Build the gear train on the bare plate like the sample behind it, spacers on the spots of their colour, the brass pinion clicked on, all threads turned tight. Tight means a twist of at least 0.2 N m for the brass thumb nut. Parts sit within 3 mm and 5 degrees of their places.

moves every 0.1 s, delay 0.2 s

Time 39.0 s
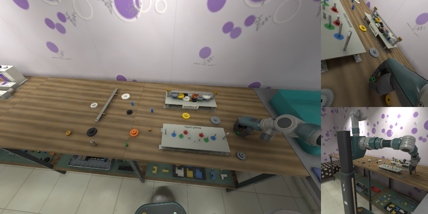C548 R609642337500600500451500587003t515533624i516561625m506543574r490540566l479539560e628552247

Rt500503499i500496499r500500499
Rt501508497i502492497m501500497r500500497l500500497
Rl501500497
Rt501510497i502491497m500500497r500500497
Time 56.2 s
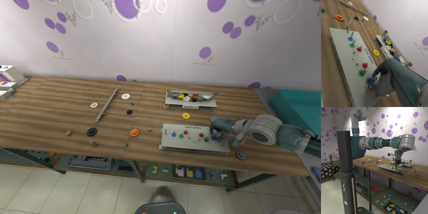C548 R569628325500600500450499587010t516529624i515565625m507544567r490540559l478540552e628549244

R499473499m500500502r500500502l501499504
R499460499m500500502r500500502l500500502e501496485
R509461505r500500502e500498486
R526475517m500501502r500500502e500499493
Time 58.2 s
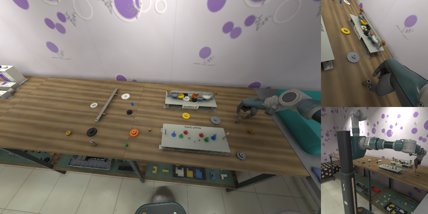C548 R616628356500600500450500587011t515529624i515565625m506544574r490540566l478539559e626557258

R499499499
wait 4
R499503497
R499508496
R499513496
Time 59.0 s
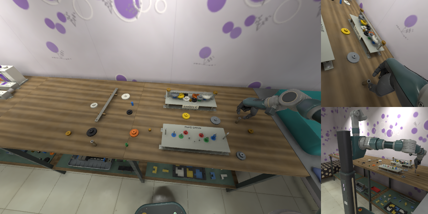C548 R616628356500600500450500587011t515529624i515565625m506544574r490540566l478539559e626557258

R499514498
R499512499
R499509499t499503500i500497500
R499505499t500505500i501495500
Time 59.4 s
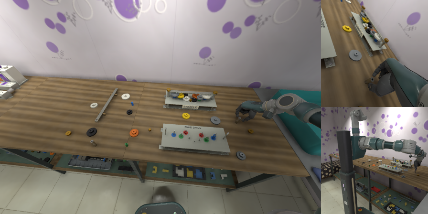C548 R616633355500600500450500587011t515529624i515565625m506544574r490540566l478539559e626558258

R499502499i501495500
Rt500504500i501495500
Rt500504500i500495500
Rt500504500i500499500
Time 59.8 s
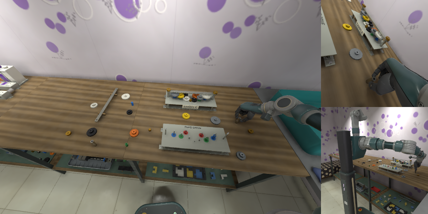C548 R616636356500600500450500587004t515533624i516561626m506544574r490540566l478539559e626559259

Rt500503499i500496499m500500499
Rt500507497i501492497m500500497r500500497l500500498
Rt500507497i501491496l501500497
Rt501509497i502490497m500500497r500500497
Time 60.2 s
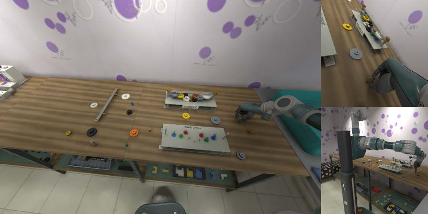C548 R616635356500600500450500587002t515534625i516560626m506544574r490540566l478539559e626559259

Rm500500497r500500497l501501497
Ri501492498m500500497r500500497
R499495498m500500497r500500497l500500498
R499487498m500500497r500500497l500500498
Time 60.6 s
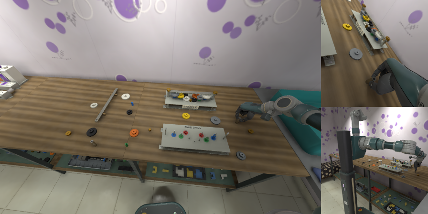C548 R616636356500600500450500587001t515534624i516558625m506544570r490540561l479540555e626559259

R493477494
R484469486t500509498m500500497r500501497l500501498
R475466477
R469467471
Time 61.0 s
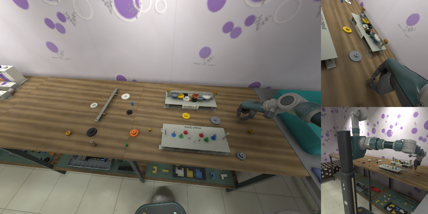C548 R613628353500600500450500587002t515534624i516558625m506544567r490540558l479540553e627556255

R465471468m500500497r499501499l500501499
R463472467
R463473467e500486473
R463473466r500501499l500500499e499489473
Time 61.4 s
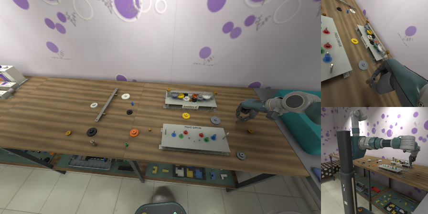C548 R602617343500600500451500587002t515535624i516558625m507545564r490541557l478541552e628550246

R464476467
R465479469499500500500
R471488474
R480498482
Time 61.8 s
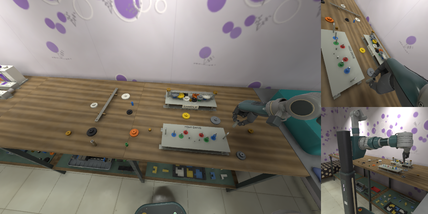C548 R588607330500600501451499587001t515535624i516558625m507545563r490542556l478542551e628545235

R489505490
hold
hold
hold
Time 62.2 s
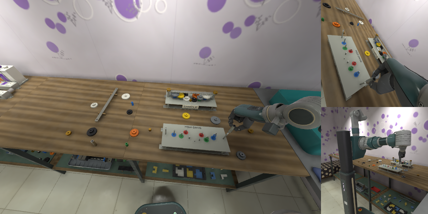C548 R581606324500600500451500587001t515535624i516558625m507545563r490542556l478542551e627542231

hold
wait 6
R499503500501500500500
R500506500502500501500
R500508500
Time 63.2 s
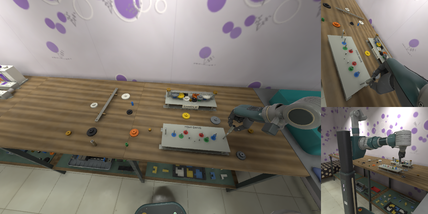C548 R581606324500600500451500587001t515535624i516558625m507545563r490542556l478542551e627542231

R499506499
hold
hold
R499500500
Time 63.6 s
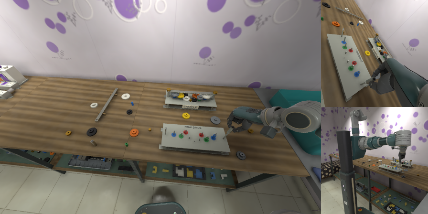C548 R581609324499600501451498587001t515535624i516558625m507545563r490542556l478542551e627542231

hold
hold
hold
hold
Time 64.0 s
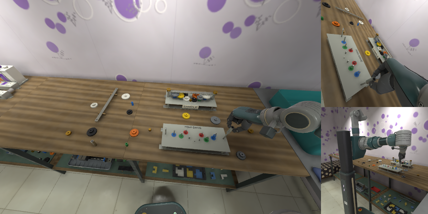C548 R581609324499600501451498587001t515535624i516558625m507545563r490542556l478542551e627542231

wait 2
R499506499
R499513499
R499518499
R499519499
R499519499
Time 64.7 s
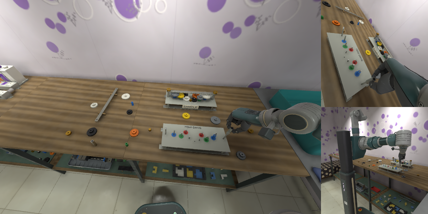C548 R581612324499600501450498587001t515535624i516558625m507545563r490542556l478542551e628542232

R498519499
R498517499
R499515499t500507498i501493498
R499509499t500502499i500498499
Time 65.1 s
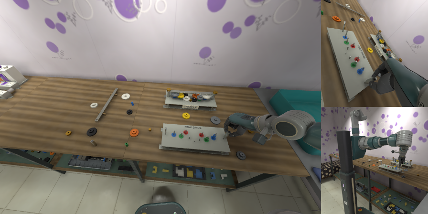C548 R581619324499600501450498587001t515535624i516558626m507545563r490542556l478542551e628543234

R499504500t500499500i500501500
Rt500499500i500501500
Rt500498500i500502500
Rt500498500i500502500
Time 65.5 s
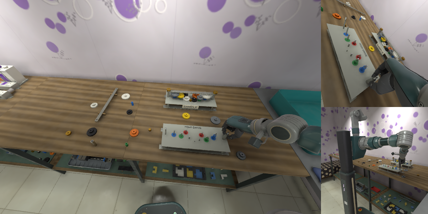C548 R581624324499600501450498587003t515534624i516559626m507545563r490542556l478542551e628544236

Rt500495500i499506500m500500502r500499502l500499501
Rt500496500i499505500m500497504r500497503
Rm500499507r500498506l501498505
Rm500500504l501499504
R498495499m500500503
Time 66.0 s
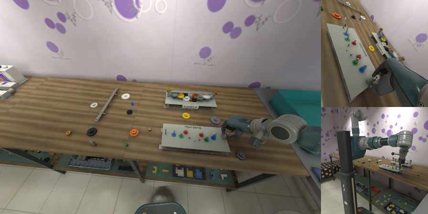C548 R581624324499600501450498587010t515529624i515564626m507544565r490541557l478541551e628544236

R498486499m500500502r500500502l501499503
R499473499r500500502
R499459499m500500502r500500502l501499503e499497484
R490457498m500500502r500500502l500500502
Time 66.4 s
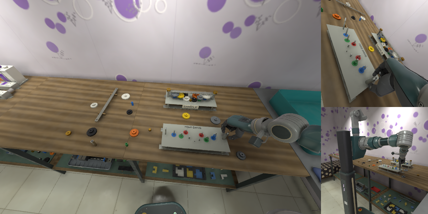C548 R581622324499600501450498587011t515528624i515566626m507543569r490540562l479539556e628543235

R473464498m500500502r500500502
R457481498499499500500m499500502
R447495499l500500501
R443505499m500501502
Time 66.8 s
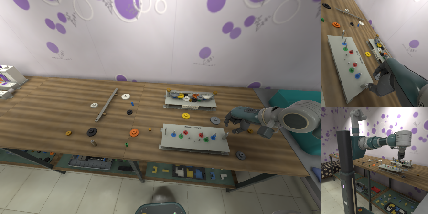C548 R575606324499600501451498587011t515528624i515566626m507543572r490540565l479539559e628544234

R442508499500499500500
R442509499
R442509498500499500500
R441509498
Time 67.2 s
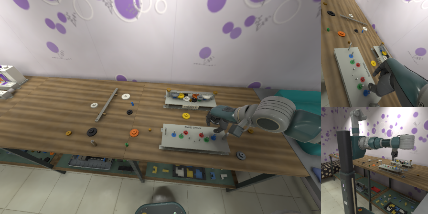C548 R556607324499600501449499586011t515528624i515566626m507543574r490540566l479539560e628550246

R441508498
R442508498500499500500e470531561
R442509498e464529559
R442508498e458527557
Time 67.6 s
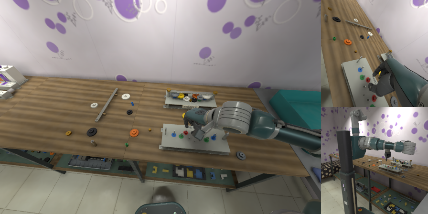C548 R530611323499600501449499586011t515528624i515566626m507543574r490540566l479539560e619566277

R442509498500499500500
R442508498
R442508497
R442508497500499500500
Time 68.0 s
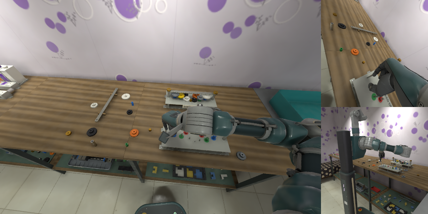C548 R507614323499600500447499585011t515528624i515566626m507543574r490540566l479539560e600577299

R443509497
R443509498500499500500e442512525
R443509498500499500500
R442508499
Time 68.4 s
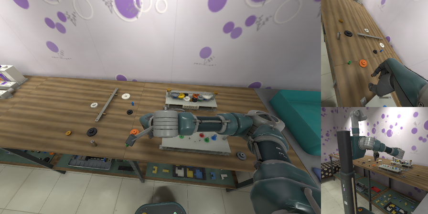C548 R487617322499600500446499584011t515528624i515566626m507543574r490540566l479539560e582584309

R442508498500499500500
R442508498
R443509497500499500500e446502504
R443509498
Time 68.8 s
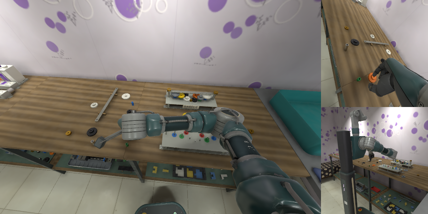C548 R464621322500600500445500584011t515528624i515566626m507543574r490540566l479539560e559588316

R443508498501499500500e447498498
R444509497e449489499
R447507498500499500500e452485498
R456506499500499501500e461491495
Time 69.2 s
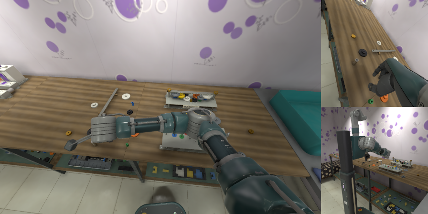C548 R441625321500600500444500583011t515528624i515566626m507543574r490540566l479539560e536588316

R468505499e472498493
R482503499
R493501499
R499500499
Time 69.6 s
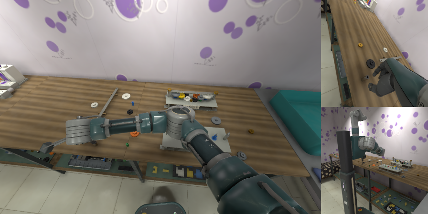C548 R423627321500600500443500582011t515528624i515566626m507543574r490540566l479539560e520584315

hold
hold
hold
hold
R501500499
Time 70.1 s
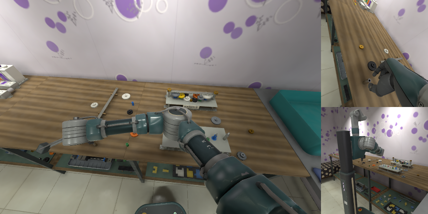C548 R421628321500600500443500582011t515528624i515566626m507543574r490540566l479539560e518584314

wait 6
R500507499
R499514499
R499518499
R500515500t500503500i500496500
R500510500t500505500i501494500
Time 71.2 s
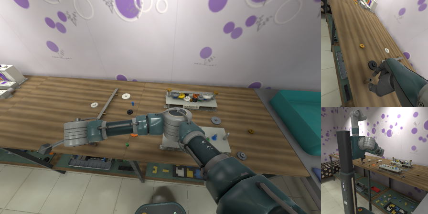C548 R421631321500600500443500582011t515528624i515566626m507543574r490540566l479539560e518586313

Ri501494500
R500501499t500505500i501494500
Rt500504500i501494500
Rt500502500i501494500
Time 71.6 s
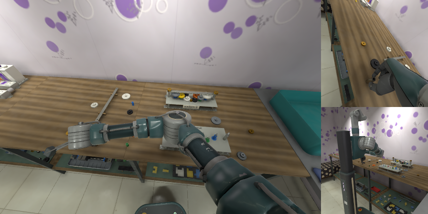C548 R421635321500600500443500582004t515533624i516560626m507543574r490540566l479539560e519588312

Rt500503499i500495498
Rt501508497i501492496m500500497r500500498l501501498
Rt501510497r500500497
Rt501511497i501491497m500500497l501501497
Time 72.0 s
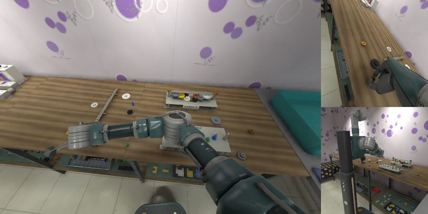C548 R421635321500600500443500582002t515533625i516557626m507543574r490540566l479539560e519588312

Rm500500497r500500497l501500497
Rm500500497r500500497
R501494499m500500497r500500497l500500498
R502486499
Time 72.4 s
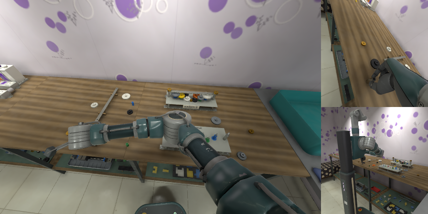C548 R421635321500600500443500582001t515534624i516558626m507544571r490540563l479540556e519588312

R511477500m500500497r500501497l500500498
R526473502e523488512
R542474504500501500500m500500497r500501497l500501498e537489515
R552477505500502500500e546492513
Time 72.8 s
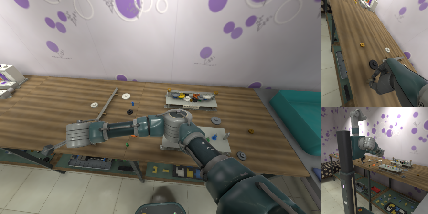C548 R424629321500600500443500582001t515534624i516558626m507544567r490540559l479540554e523585315

R556482504m500501497r500501498l500501498e551494510
R556483505500501499500
R556485505500501499500
R556485505500502499500i502490497r499502499l500501499
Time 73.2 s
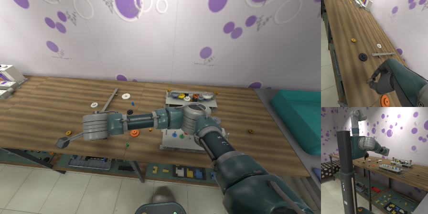C548 R441621323499600500445499583001t515534624i516558626m507544564r490541557l479541552e537583319

R556484505e556490497
R556484505500502499500e556486494
R555484505
R555485504
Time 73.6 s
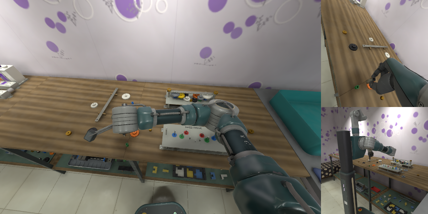C548 R464615326500600500447499585002t515534624i516558626m507545563r490543556l478542551e559580319

R555484504499501500500
R555484505500502500500
R553486505500502500500
R551490504500502499500e551484467
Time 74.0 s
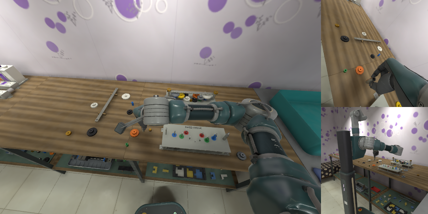C548 R487609328500600500448500585002t515534624i516557626m507545563r490543556l478542550e582575313

R542497503
R528504502
R513508501
R504505500
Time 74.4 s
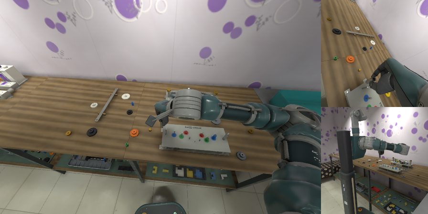C548 R507605330500600500450500587002t515534624i516557626m507545563r490543556l478542550e601570300

hold
hold
hold
hold
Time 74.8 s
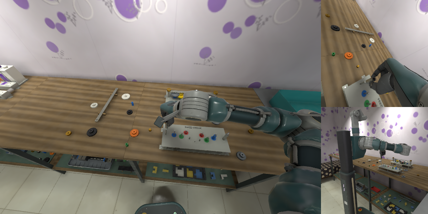C548 R511607330500600500450500587002t515534624i516557626m507545563r490543556l478542550e605570297

R498500499
hold
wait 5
R499501500501500501500
R499502500502500502500
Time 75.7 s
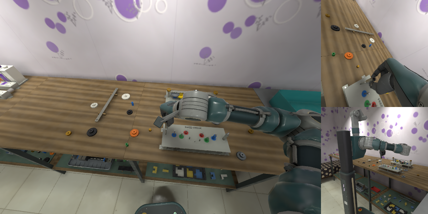C548 R511607330500600500450500587002t515534624i516557626m507545563r490543556l478542550e604570297

R499504499
R500505499
R499504499
Rt502509498
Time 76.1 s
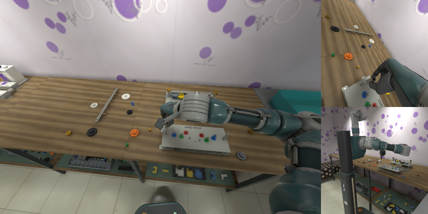C548 R510608331498600502450498587002t515534624i516557626m507545563r490543556l478542550e605571296

hold
hold
hold
hold
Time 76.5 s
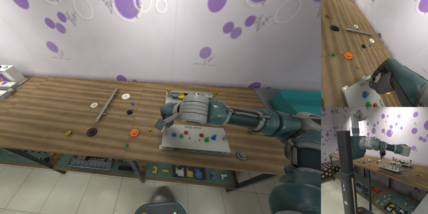C548 R510609331498600502450498587002t516534625i516557626m507545563r490543556l478542550e605571296

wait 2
R499506499
R499513499
R500519499
R500519499
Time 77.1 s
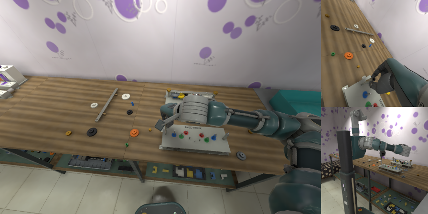C548 R510612331498600502450498587002t516534625i516557626m507545563r490543556l478542550e605573295

R499519499
R498519499
R499517499
R499515499t501507498i501493498
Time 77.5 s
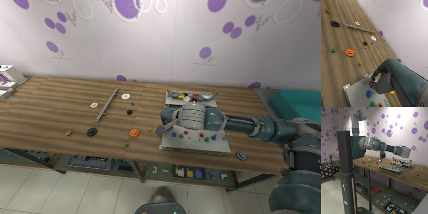C548 R510618331498600502450498587002t516534625i516557626m507545563r490543556l478542550e605576294

R499509499t500502499i500498499
R499504499t500499500i500501500
Rt500499500i500501500
R499500499t500498500i500502500
